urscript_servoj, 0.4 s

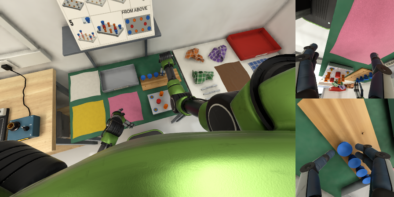R joints 5 19 68 -15 -55 -154, 619 -290 863, -8 4 -100, -89 44 9, 51, tips 0 -34 145, 12 34 146, -12 34 146. L joints -36 -35 119 -31 -50 -104, 301 83 882, 12 -32 -94, 94 35 0, 126, tips 0 75 145, 12 -74 147, -12 -74 147. Torso joints 750. Base. Head -15 69. Camera 87 -14 1730, 35 -9 -93, -26 -97 0
servoj([0.0928, 0.3239, 1.1913, -0.2575, -0.9556, -2.6852]) # right
rq_move(152) # right
set_thumb([0.000, -0.034, 0.145]) # right
set_index([0.012, 0.034, 0.146]) # right
set_middle([-0.012, 0.034, 0.146]) # right
servoj([-0.6247, -0.6046, 2.0795, -0.5326, -0.8687, -1.8125]) # left
rq_move(0) # left
set_thumb([0.000, 0.075, 0.145]) # left
set_index([0.012, -0.074, 0.147]) # left
set_middle([-0.012, -0.074, 0.147]) # left
set_torso([0.750])
set_base([0.000, 0.000, 0.0000])
set_head([-0.2602, 1.1993])

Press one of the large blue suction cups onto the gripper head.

servoj([0.0920, 0.3362, 1.1104, -0.2723, -0.8878, -2.6606]) # right
rq_move(151) # right
set_thumb([0.000, -0.035, 0.145]) # right
set_base([0.000, 0.000, 0.0001])
